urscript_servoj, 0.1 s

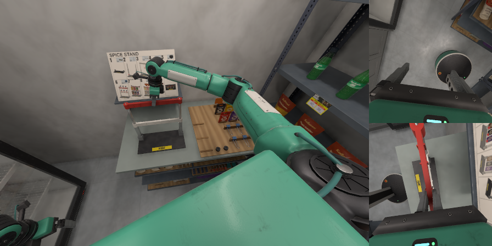R joints 77 28 -72 80 82 -87 -24, 697 -112 1198, 6 21 -98, 96 -29 0, 12. L joints 62 86 -102 124 63 -58 46, 344 439 987, 0 0 -100, 0 -100 0, 110. Torso joints 865. Base. Head -26 49. Camera 126 -32 1653, 59 -29 -75, -43 -90 0
servoj([1.3439, 0.4888, -1.2607, 1.3937, 1.4266, -1.5241, -0.4198]) # right
rq_move(228) # right
servoj([1.0785, 1.4993, -1.7885, 2.1576, 1.0953, -1.0202, 0.8006]) # left
rq_move(0) # left
set_torso([0.865])
set_base([0.000, 0.000, 0.0000])
set_head([-0.4468, 0.8503])

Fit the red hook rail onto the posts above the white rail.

servoj([1.3350, 0.4900, -1.2627, 1.3950, 1.4196, -1.5163, -0.4210]) # right
rq_move(254) # right
set_head([-0.4449, 0.8517])
